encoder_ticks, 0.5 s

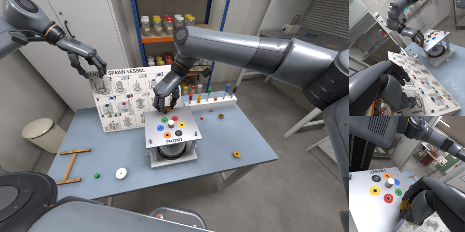R joints 99 35 -77 84 141 -75 -70, 466 102 199, -5 3 -100, -71 70 5, 20, tips 16 27 123, 25 62 125, 6 64 124, -13 42 57. L joints 62 95 -57 70 -44 88 102, 524 420 281, 0 0 -100, -34 94 0, 40, tips 16 -18 123, 26 -75 125, 6 -75 125, -13 -40 67. Torso joints 586. Base. Head 10 48. Camera 129 13 539, 66 12 -74, 18 -98 0
3174,2441,1170,3009,3652,1193,1247,20,16,27,123,25,62,125,6,64,124,-13,42,57,2751,3134,1399,2841,1553,3053,3212,40,16,-18,123,26,-75,125,6,-75,125,-13,-40,67,586,0,0,2048,2165,2595

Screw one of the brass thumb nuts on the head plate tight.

3441,2597,860,3356,3518,1755,1909,5,21,61,110,24,45,119,6,50,118,-13,42,56,2748,3136,1399,2842,1555,3051,3209,40,17,-18,123,26,-75,125,6,-75,125,-13,-40,67,587,0,0,2048,2164,2595
